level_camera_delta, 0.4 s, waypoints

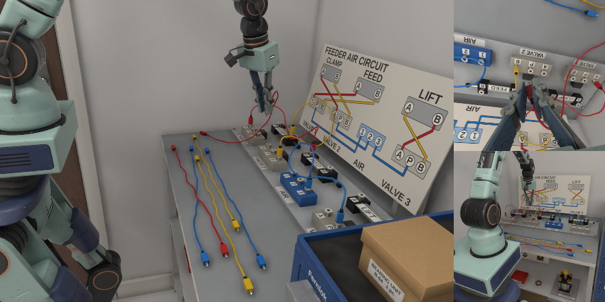R 116 297 940, 21 96 17, -68 1 73, 12. Base. Camera 504, 1 43 90, 100 -2 0

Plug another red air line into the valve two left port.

R510546560521526471488 B500500500
